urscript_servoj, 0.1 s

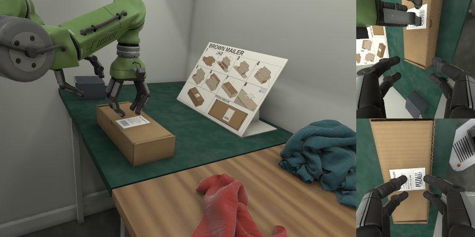R joints 7 -16 67 57 128 138 -24, 488 -246 107, 1 0 -100, -81 58 -1, 30, tips 19 -23 146, 18 23 146, -18 23 147, -18 -23 147. L joints -38 -39 85 57 18 -72 23, 489 -113 163, 55 -39 -74, -60 44 -67, 59, tips 18 38 147, 18 -38 146, -18 -38 147, -18 38 147. Torso joints 751. Base. Camera -110 -603 371, 88 30 -38, 36 -93 9
servoj([0.1160, -0.2822, 1.1723, 0.9992, 2.2260, 2.4068, -0.4129]) # right
rq_move(195) # right
set_thumb([0.019, -0.023, 0.146]) # right
set_index([0.018, 0.023, 0.146]) # right
set_middle([-0.018, 0.023, 0.147]) # right
set_ring([-0.018, -0.023, 0.147]) # right
servoj([-0.6664, -0.6886, 1.4902, 1.0001, 0.3097, -1.2577, 0.3983]) # left
rq_move(135) # left
set_thumb([0.018, 0.038, 0.147]) # left
set_index([0.018, -0.038, 0.146]) # left
set_middle([-0.018, -0.038, 0.147]) # left
set_ring([-0.018, 0.038, 0.147]) # left
set_torso([0.751])
set_base([0.000, 0.000, 0.0000])

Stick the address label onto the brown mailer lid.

servoj([0.1361, -0.2876, 1.1951, 0.9927, 2.2086, 2.4207, -0.4367]) # right
rq_move(181) # right
set_thumb([0.019, -0.029, 0.146]) # right
set_index([0.018, 0.029, 0.146]) # right
set_middle([-0.018, 0.029, 0.147]) # right
set_ring([-0.018, -0.029, 0.147]) # right
rq_move(134) # left
